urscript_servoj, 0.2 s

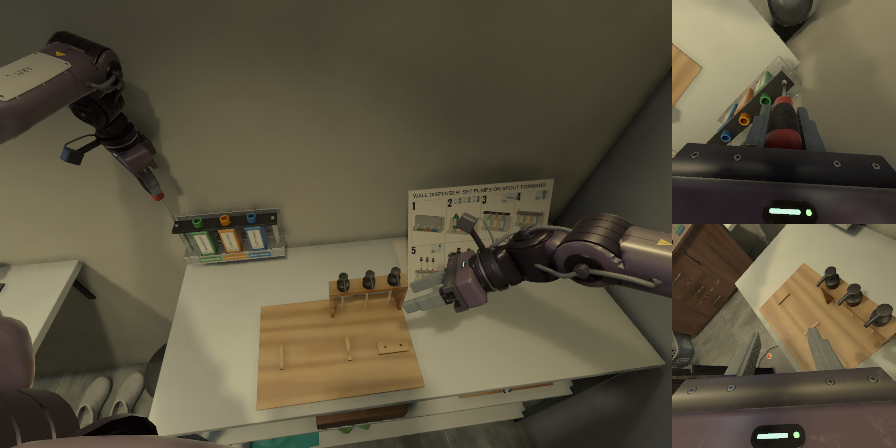R joints 103 45 -126 105 -23 33 -91, 447 -36 308, -16 73 -67, 91 -16 -38, 56. L joints 110 55 -126 45 -78 21 54, 541 588 348, 7 3 -100, 42 90 6, 29. Torso joints 919. Base. Head 16 47. Camera 134 24 810, 65 19 -73, 28 -96 0
servoj([1.8007, 0.7888, -2.1955, 1.8333, -0.3987, 0.5809, -1.5851]) # right
rq_move(126) # right
servoj([1.9125, 0.9609, -2.2048, 0.7883, -1.3691, 0.3688, 0.9510]) # left
rq_move(188) # left
set_torso([0.919])
set_base([0.000, 0.000, 0.0000])
set_head([0.2797, 0.8196])

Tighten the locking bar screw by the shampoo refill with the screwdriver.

servoj([1.8008, 0.7888, -2.1955, 1.8319, -0.3987, 0.5824, -1.5853]) # right
servoj([1.8878, 0.9564, -2.1529, 0.7670, -1.3974, 0.3384, 1.4343]) # left
rq_move(255) # left
set_base([0.000, 0.000, -0.0001])
